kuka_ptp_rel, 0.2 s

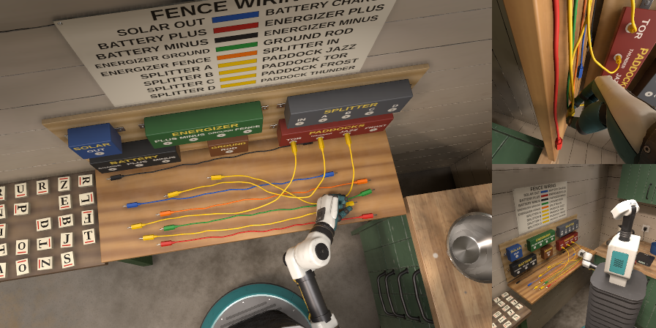R joints -9 2 108 -54 -60 -4, 380 -389 18, -4 -85 -53, 100 -6 2, 3, tips 11 33 125, 16 57 126, 6 45 64, -10 42 57, -22 41 52. Torso joints 428. Base. Camera 265 -35 1293, 25 -10 -96, -36 -93 0

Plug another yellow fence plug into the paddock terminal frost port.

PTP_REL {A1 0.07, A2 0.09, A3 -0.26, A4 0.00, A5 0.08, A6 0.19}
GRIP(0.0)
SET_thumb({thumb_x 0.5, thumb_y -3.1, thumb_z 0.7})
SET_index({index_x -0.3, index_y 4.4, index_z 0.9})
SET_middle({middle_x 0.0, middle_y 0.5, middle_z 1.4})
SET_ring({ring_x 0.1, ring_y -1.4, ring_z 2.4})
SET_little({little_x -0.1, little_y 0.0, little_z 1.3})
